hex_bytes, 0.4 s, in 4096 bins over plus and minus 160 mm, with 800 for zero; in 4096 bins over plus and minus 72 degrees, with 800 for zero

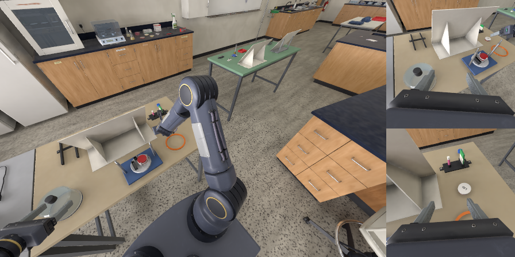R -209 628 559, -34 70 63, 89 2 45, 79. L -491 530 94, -10 57 81, 99 0 13, 78. Base. Head -37 49. Camera 743, 0 75 66, 100 0 0

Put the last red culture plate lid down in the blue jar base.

87AA99B408668D379247F80480780380080080049C800800800800800
